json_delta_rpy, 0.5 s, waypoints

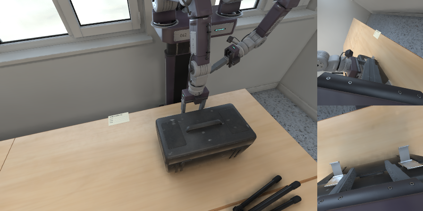R 448 -153 138, 2 0 -100, 2 100 0, 84. L 320 -16 277, 13 -90 -42, -24 39 -89, 0. Camera 885 -412 736, -65 13 -74, 24 97 -4

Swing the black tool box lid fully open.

{"right": {"position": {"x": 9.3, "y": 0.0, "z": -0.8}, "rotation": {"roll": 0.0, "pitch": 0.1, "yaw": 0.0}, "grip": 0.71}, "left": {"position": {"x": 0.1, "y": 0.1, "z": 0.0}}}
